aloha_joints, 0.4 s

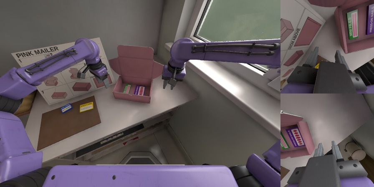R joints 148 31 42 107 -26 -82 83, 477 -154 120, 8 -2 -100, -17 -99 0, 30. L joints 107 49 85 97 -40 -117 49, 523 219 95, 2 -1 -100, -61 -79 0, 57. Torso joints 589. Base. Head 0 52. Camera 126 0 499, 62 0 -78, 0 -100 0
[1.863, 0.862, 1.477, 1.689, -0.692, -2.034, 0.853, 0.60, 2.583, 0.536, 0.740, 1.874, -0.462, -1.433, 1.442, 0.32, 0.589, 0.000, 0.000, 0.000, 0.000, 0.901]

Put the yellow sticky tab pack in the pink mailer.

[1.818, 1.340, 1.504, 2.105, -0.724, -2.082, 0.330, 0.75, 2.583, 0.536, 0.739, 1.875, -0.463, -1.432, 1.442, 0.32, 0.590, 0.000, 0.000, 0.000, 0.001, 0.900]
